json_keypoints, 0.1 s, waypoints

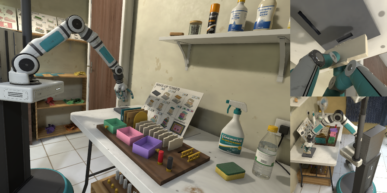R 538 435 835, 19 25 -95, -64 77 7, 8, tips 0 -11 147, -20 7 93, 7 10 148, -7 10 148, -76 -25 147. Base. Camera 731 -902 1153, -1 98 -20, 99 3 10
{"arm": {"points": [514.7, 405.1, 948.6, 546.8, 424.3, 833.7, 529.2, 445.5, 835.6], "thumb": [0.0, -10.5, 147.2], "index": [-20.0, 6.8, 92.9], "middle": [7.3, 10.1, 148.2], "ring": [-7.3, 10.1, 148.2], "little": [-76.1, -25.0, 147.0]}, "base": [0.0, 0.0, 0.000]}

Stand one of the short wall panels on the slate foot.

{"arm": {"points": [516.7, 405.1, 932.5, 546.3, 427.2, 818.0, 533.6, 442.6, 819.4], "thumb": [0.0, -6.6, 145.1], "index": [-20.0, 6.8, 93.5], "middle": [5.4, 7.6, 146.2], "ring": [-5.4, 7.6, 146.2], "little": [-76.6, -24.8, 146.6]}, "base": [-0.3, -0.1, 0.000]}
